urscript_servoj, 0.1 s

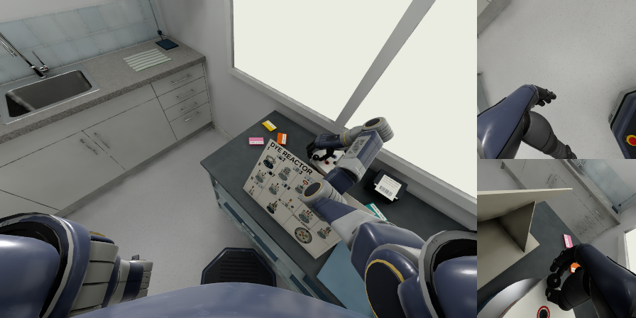R joints 10 45 36 62 12 -106 -95, 537 -325 980, 0 0 -100, 47 88 0, 27, tips 15 26 124, 24 68 125, 6 68 125, -10 41 65, -22 39 59. L joints 96 17 0 22 -7 -34 -33, 29 467 594, -38 -44 -81, -38 -72 57, 96, tips 15 12 123, 21 -106 124, 4 -106 125, -13 -107 122, -28 -104 102. Torso joints 720. Base. Camera 104 3 1570, 57 2 -82, 4 -100 0
servoj([0.1711, 0.7923, 0.6262, 1.0751, 0.2167, -1.8503, -1.6550]) # right
rq_move(184) # right
set_thumb([0.015, 0.026, 0.124]) # right
set_index([0.024, 0.068, 0.125]) # right
set_middle([0.006, 0.068, 0.125]) # right
set_ring([-0.010, 0.041, 0.065]) # right
set_little([-0.022, 0.039, 0.059]) # right
servoj([1.6781, 0.2997, -0.0044, 0.3887, -0.1150, -0.6002, -0.5736]) # left
rq_move(0) # left
set_thumb([0.015, 0.012, 0.123]) # left
set_index([0.021, -0.106, 0.124]) # left
set_middle([0.004, -0.106, 0.125]) # left
set_ring([-0.013, -0.107, 0.122]) # left
set_little([-0.028, -0.104, 0.102]) # left
set_torso([0.720])
set_base([0.000, 0.000, 0.0000])

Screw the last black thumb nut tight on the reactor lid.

servoj([0.2298, 0.8786, 0.5729, 0.9058, 0.1829, -1.9289, -1.8708]) # right
set_thumb([0.015, 0.026, 0.125]) # right
set_ring([-0.010, 0.040, 0.066]) # right
set_little([-0.021, 0.039, 0.060]) # right
servoj([1.6791, 0.3018, -0.0043, 0.3844, -0.1148, -0.5975, -0.5749]) # left
set_base([0.000, 0.000, -0.0001])
